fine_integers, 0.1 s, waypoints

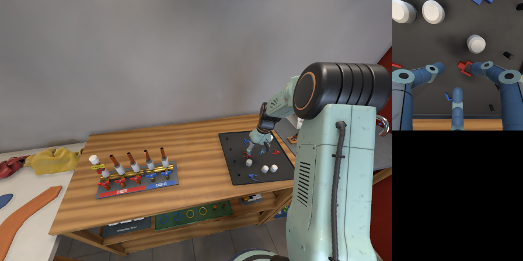R 473 -191 925, 0 0 -100, 56 83 0, 45, tips 0 -31 146, 26 16 146, -26 15 146. Base. Head -11 45. Camera 50 195 1561, 69 -13 -71, -18 -98 0
47320,-19139,92495,-9098,-30025,-43,4505,0,-3062,14644,2624,1557,14627,-2636,1525,14614,0,0,0,-1842,7868

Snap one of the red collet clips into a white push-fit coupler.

47339,-19040,91795,-9098,-30027,-32,4048,0,-2562,14644,2324,1357,14627,-2336,1325,14614,14,45,-2,-1842,7868
